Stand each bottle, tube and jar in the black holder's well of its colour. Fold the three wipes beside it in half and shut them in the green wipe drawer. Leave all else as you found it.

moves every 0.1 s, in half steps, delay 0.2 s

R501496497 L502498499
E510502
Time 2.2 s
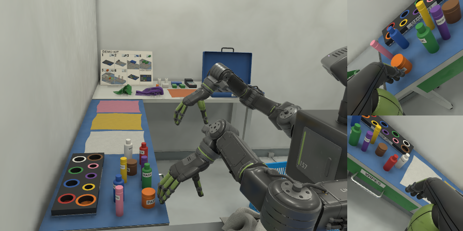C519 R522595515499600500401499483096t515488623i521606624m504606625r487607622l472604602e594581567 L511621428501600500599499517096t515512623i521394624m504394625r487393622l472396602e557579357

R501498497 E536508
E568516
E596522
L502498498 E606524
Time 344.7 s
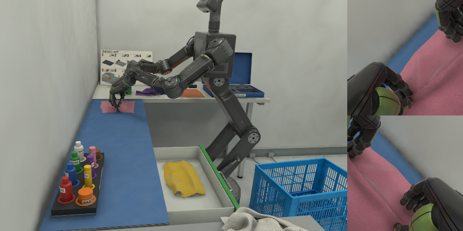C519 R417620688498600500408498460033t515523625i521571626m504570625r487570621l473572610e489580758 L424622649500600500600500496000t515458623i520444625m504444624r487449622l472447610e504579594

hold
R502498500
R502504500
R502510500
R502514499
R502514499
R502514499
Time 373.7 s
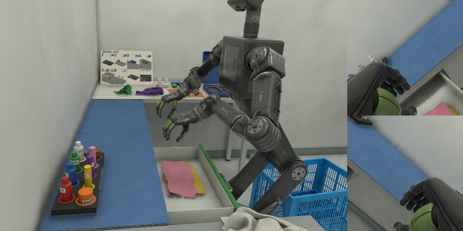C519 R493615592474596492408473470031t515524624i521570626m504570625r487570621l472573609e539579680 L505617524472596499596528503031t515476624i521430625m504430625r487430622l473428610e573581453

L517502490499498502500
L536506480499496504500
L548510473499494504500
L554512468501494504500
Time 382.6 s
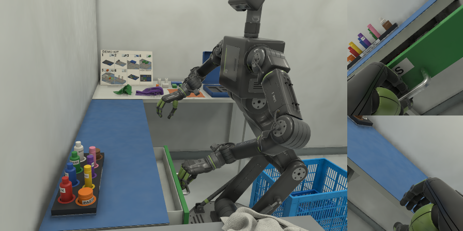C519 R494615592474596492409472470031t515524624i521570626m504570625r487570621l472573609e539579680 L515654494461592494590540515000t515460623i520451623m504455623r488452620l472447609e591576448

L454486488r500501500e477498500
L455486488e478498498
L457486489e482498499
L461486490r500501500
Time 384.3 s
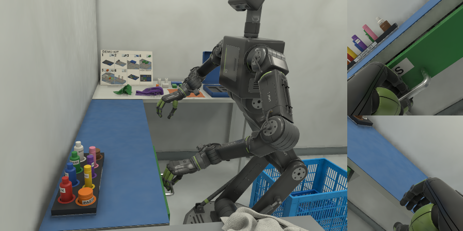C519 R494615592474596492409472470031t515524624i521570626m504570625r487570621l472573609e539579680 L501655492460592494590540515000t515460623i520451623m504455623r488456620l472447609e584578450

hold
hold
L477486492
L471486491
L470486490
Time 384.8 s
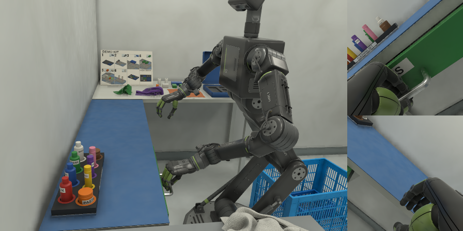C519 R494615592474596492409472470031t515524624i521570626m504570625r487570621l472573609e539579680 L500655492460592494590540515000t515460623i520451623m504455623r488457620l472447609e584578450

L470486490
L470486490
L470486490
L470486490
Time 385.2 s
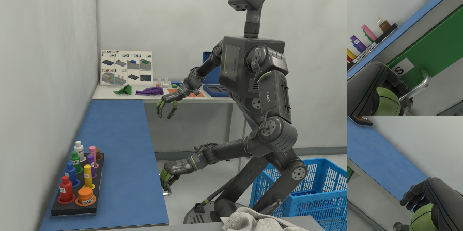C519 R494615592474596492409472470031t515524624i521570626m504570625r487570621l472573609e539579680 L498655492460592494590540515000t515460623i520451623m504455623r488457620l472447609e583579450

L471486491
hold
hold
Lt504471486
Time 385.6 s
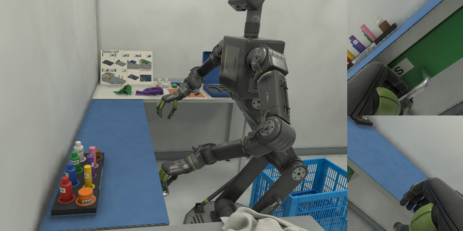C519 R494615592474596492409472470031t515524624i521570626m504570625r487570621l472573609e539579680 L496655491461592494591540515000t515460623i520452623m504456623r488457620l472448609e582579451

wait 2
L473486491
L471486491
L470486490
L470486490
hold
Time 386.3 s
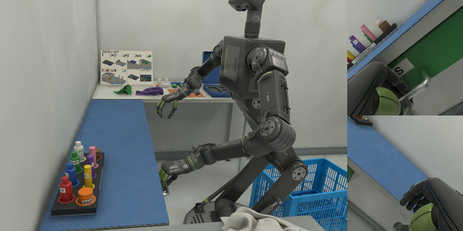C519 R494615592474596492409472470031t515524624i521570626m504570625r487570621l472573609e539579680 L496655491461592494590540515000t515460623i520452623m504456623r488457620l472448608e582579451

L470486490
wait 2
L475486492t504474488i500507496m500500499r500498500l500498501
L482486491t502490496i500496500m499489502r500493500l499492501
L485486494t501509500i500483502m499483503r497475503l499485501
L491488496t500515502i501479503m500479503r499477502l500483500
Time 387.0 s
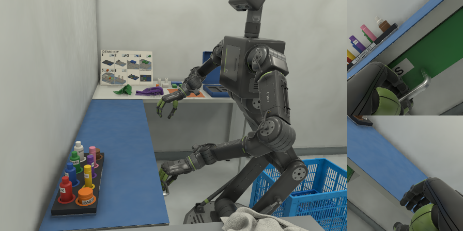C519 R494615592474596492409472470031t515524624i521570626m504570625r487570621l472573609e539579680 L496655491460592494590540515000t515461623i521452623m504455622r488456620l473447609e582579451

L495488497t499517502i500484502m500476504r500484500
L496488499t499510501m500477503r501492499l501493500
L494488498t500503500i500498500m501479502r501494500
L494492498m501480501l500499500
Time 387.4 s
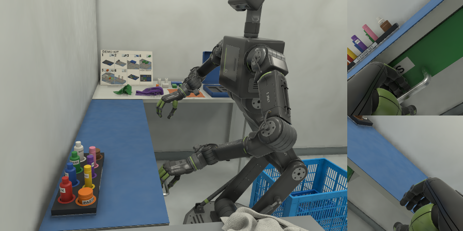C519 R494615592474596492409472470031t515524624i521570626m504570625r487570621l472573609e539579680 L498654491460591494590541516024t515476625i521431625m504443623r487433621l472429609e583579451

L492492500t500499500m501480501r500499500
L490490499m501482501r500501500
L490488499m500484501
L488484499
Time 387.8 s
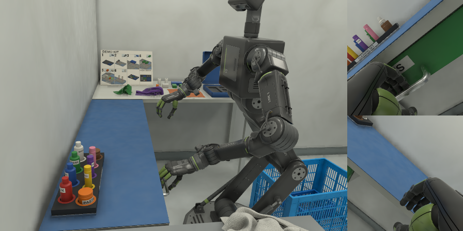C519 R494615592474596492409472470031t515524624i521570626m504570625r487570621l472573609e539579680 L499654492459591493590541516031t515477625i521430625m505430624r488429621l473428609e584579451

L490480499m500488501
L492476498m500490502
L496472499e495482488
L500470500m499492502
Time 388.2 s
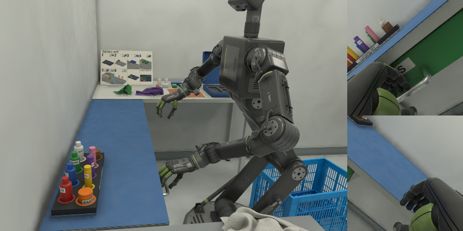C519 R494615592474596492409472470031t515524624i521570626m504570625r487570621l472573609e539579680 L500653492460591493590541516033t515476625i521430625m505426624r488430621l473428609e584578450

L504460501m499494501
L508450502m499495500
L512456501m499497500
L514464504m500501500
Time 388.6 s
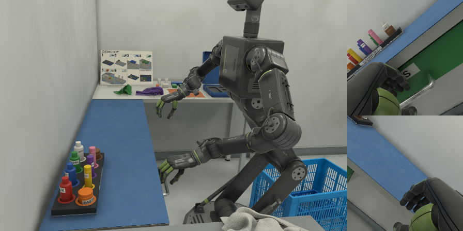C519 R493615592474596492408473470031t515524624i521570626m504570625r487570621l472573609e539579680 L501647492460591493590541515035t515476625i521430625m504423627r488430621l473428609e585575448

L510478503m500507499
L504490501m501508499
Lm500507499
hold
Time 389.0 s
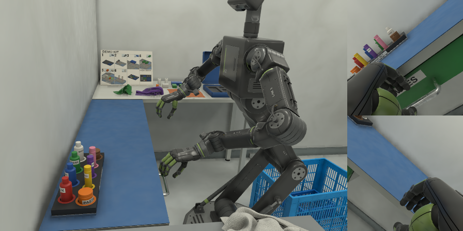C519 R493615592474596492409473470031t515524624i521570626m504570625r487570621l472573609e539579680 L503641492460591493590541515034t515476625i521430625m504425626r488430621l473428609e587571445

Rt500495500i500505500m500505500r500505500l501505500 Lt500506500i500494500m500495500r500494500l500494500
Rt500483500i500517500m500515500r500513501l500516500 L504498499t500518500i500482500m500484500r500483500l500483500
Rt500472500i500528500m500524501r500523501l499525496 L511496499t500529500i500471500m500476501r500472500l499477497
Rt501473499i500527499m500529500r500526501l500523493 L518494501t500528499i500471499m500472500r500471500l500480494
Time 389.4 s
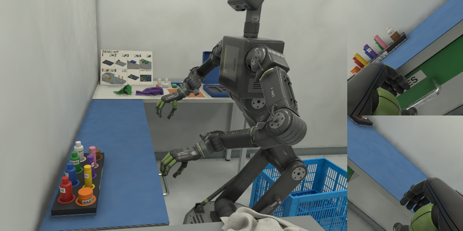C519 R493615592474596492409473470037t515521624i521573626m504573625r487573622l472576609e539579680 L503641492460591493590541515038t515479625i521427626m504426625r488426622l472424610e587571445

Rt501481498m500522499r500522499l500515493 L522492502t500519498m500480499l500486494
Rt500490498i500508498r500513498l501507497 L527490499m500489499r500491499l500491495
Rr500506499l500501500 L530490497
Rl500501500 L529492499r500499500
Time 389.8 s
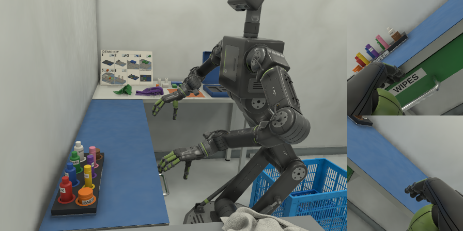C519 R493615592474596492409473470096t516491624i521604625m503604626r487603622l472603603e539579680 L507640492460591493590541515096t515510624i521395624m504396626r488395622l472400605e588570445

L529490499
L529490501
L527492501
L525492500
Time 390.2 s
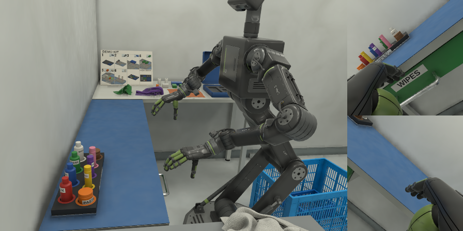C519 R493615592474596492409473470096t515488623i521606624m503606625r487607622l472603603e539579680 L514638492460591493590541515096t515512623i521395624m504394626r487393622l473399604e592566443

L521492499
L519494499
L516496500
L512496501
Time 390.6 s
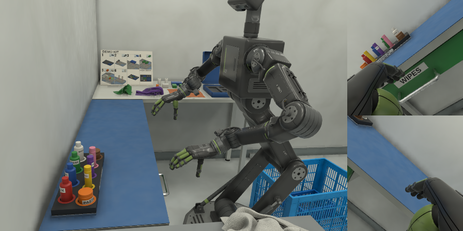C519 R493615592474596492409472470096t515488623i521606624m503606625r487607622l472603603e539579680 L518636492460591493590541515096t515512623i521395624m504394626r487393622l473399604e594564442

L508496500
hold
L502498501
hold
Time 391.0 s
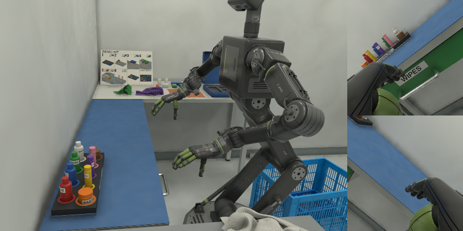C519 R493615592474596492409472470096t515488623i521606624m503606625r487607622l472603603e539579680 L521636491460591493590541515096t515512623i521395624m504394626r487393622l473399604e595562441

hold
hold
hold
hold
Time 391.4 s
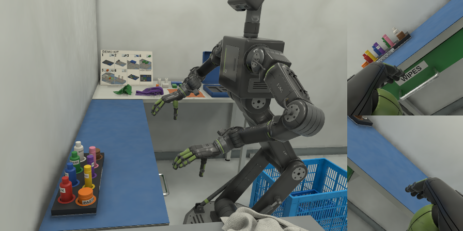C519 R493615592474596492409472470096t515488623i521606624m503606625r487607622l472603603e539579680 L521636491460591493590541515096t515512623i521395624m504394626r487393622l473399604e596562441

hold
hold
hold
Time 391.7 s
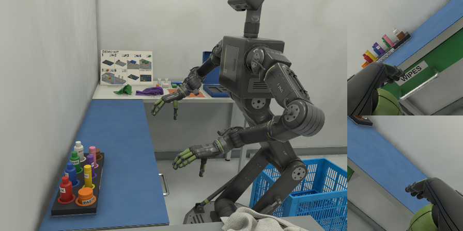C519 R493615592474596492409472470096t515488623i521606624m503606625r487607622l472603603e539579680 L521636491460591493590541515096t515512623i521395624m504394626r487393622l473399604e596562441

hold
hold
hold
hold
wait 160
done
